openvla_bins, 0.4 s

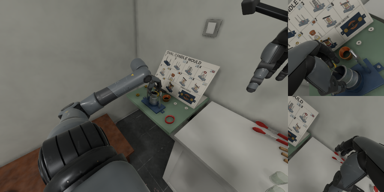R 304 -45 291, 0 78 63, 77 -40 49, 96, tips 17 -13 122, 29 106 124, 6 107 125, -18 107 121. L 64 -28 708, 0 77 64, -76 41 -50, 45, tips 17 -16 123, 26 -78 124, 6 -78 125, -13 -40 66. Camera 542, 0 -78 -63

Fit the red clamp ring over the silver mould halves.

128 128 128 128 128 128 255 128 128 128 128 128 128 128 128 128 128 128 128 144 123 94 129 185 175 181 128 136 128 129 120 128 128 120 128 128 128 128
